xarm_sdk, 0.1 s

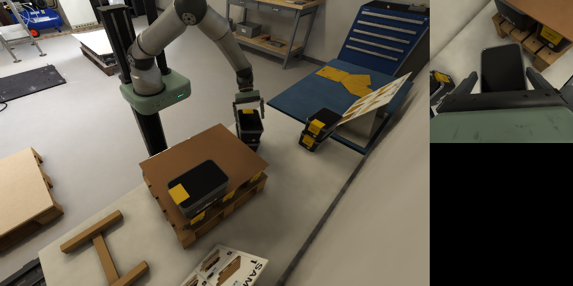R 514 243 914, 59 -35 -73, -65 -75 -16, 110. Base. Camera 921 -353 1484, -51 47 -73, 68 74 0
arm.set_servo_cartesian([514.5, 242.6, 913.5, -167.6, -41.8, -49.3])
arm.set_gripper_position(850)
base.move(0.0, 0.0, 0.0)

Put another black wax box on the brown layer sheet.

arm.set_servo_cartesian([517.7, 245.0, 899.7, -175.7, -42.2, -43.9])
base.move(0.0, 0.2, 0.0)
